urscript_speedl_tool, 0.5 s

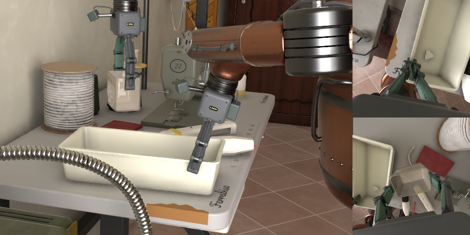R -124 326 1522, 0 100 -1, -34 1 94, 99. L 60 442 1219, -24 96 11, 17 -7 98, 3. Camera 519, 1 27 96, 100 -4 0

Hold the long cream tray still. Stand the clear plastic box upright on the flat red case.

speedl(in_tool([0.002, 0.144, 0.015, -0.01, 0.01, 0.70]), a=5) # right
rq_move(86) # right
speedl(in_tool([0.000, 0.000, 0.000, 0.00, 0.00, 0.00]), a=5) # left
rq_move(255) # left
